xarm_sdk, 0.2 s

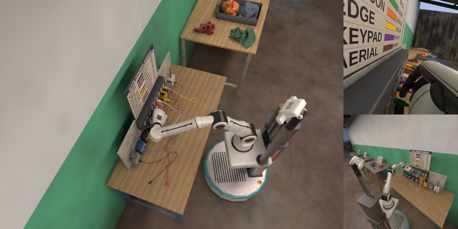R 746 -188 249, 31 -46 -83, -43 -85 31, 6, tips 25 47 155, 26 86 157, 9 62 95, -14 59 83, -31 58 75. Base. Camera 560 721 1819, 2 -50 -87, -100 5 -5
arm.set_servo_cartesian([745.7, -188.3, 248.8, 159.5, -27.4, -16.9])
arm.set_gripper_position(37)
arm.move_thumb(25.0, 46.8, 155.4)
arm.move_index(25.8, 86.1, 157.0)
arm.move_middle(9.5, 62.1, 95.4)
arm.move_ring(-13.9, 59.3, 82.7)
arm.move_little(-31.2, 58.0, 75.0)
base.move(0.0, 0.0, 0.0)

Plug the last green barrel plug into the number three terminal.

arm.set_servo_cartesian([745.5, -188.0, 248.8, 159.5, -27.4, -16.9])
arm.set_gripper_position(35)
arm.move_thumb(23.9, 46.8, 154.4)
arm.move_index(24.8, 86.0, 156.9)
arm.move_middle(8.5, 62.1, 103.4)
arm.move_ring(-13.9, 55.3, 88.7)
arm.move_little(-30.2, 56.0, 82.0)
base.move(0.2, 0.0, 0.0)
